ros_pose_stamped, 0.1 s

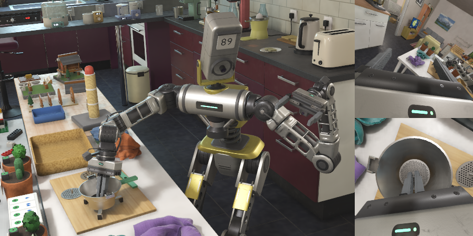R 630 -176 65, 37 1 -93, 2 -100 0, 6. L 310 396 326, 96 -24 -12, -20 -94 27, 110. Base. Camera 1752 764 878, -82 -46 -36, -47 88 -5
right_pose: {position: {x: 0.6305, y: -0.1759, z: 0.0652}, orientation: {x: -0.982, y: -0.011, z: -0.189, w: 0.002}}
right_gripper: {position: 0.0060}
left_pose: {position: {x: 0.3101, y: 0.3959, z: 0.3260}, orientation: {x: 0.749, y: 0.012, z: 0.640, w: 0.170}}
left_gripper: {position: 0.1100}
base: {forward: 0.0000, left: 0.0000, turn_left: 0.000}

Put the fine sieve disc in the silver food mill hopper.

right_pose: {position: {x: 0.6296, y: -0.1764, z: 0.0532}, orientation: {x: -0.982, y: -0.011, z: -0.190, w: 0.003}}
right_gripper: {position: 0.0000}
base: {forward: -0.0003, left: 0.0000, turn_left: 0.000}
